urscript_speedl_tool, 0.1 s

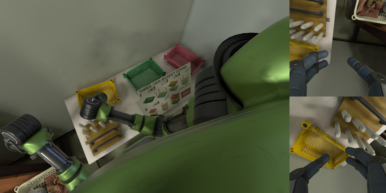R -268 736 275, -28 95 12, -38 1 -92, 32, tips 0 -25 145, 12 24 147, -12 24 147. L -482 635 73, -15 98 17, -82 -3 -57, 40, tips 0 29 146, 12 -28 147, -12 -28 147. Base. Camera 974, 0 91 41, 100 0 0

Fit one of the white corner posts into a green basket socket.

speedl(in_tool([0.027, -0.002, 0.086, 0.00, 0.00, 0.00]), a=5) # right
rq_move(189) # right
set_thumb([0.000, 0.000, 0.000]) # right
set_index([0.000, 0.000, 0.000]) # right
set_middle([0.000, 0.000, 0.000]) # right
speedl(in_tool([0.021, -0.003, 0.091, 0.00, 0.00, 0.00]), a=5) # left
rq_move(175) # left
set_thumb([0.000, 0.000, 0.000]) # left
set_index([0.000, 0.000, 0.000]) # left
set_middle([0.000, 0.000, 0.000]) # left
set_base([0.000, 0.000, 0.00])
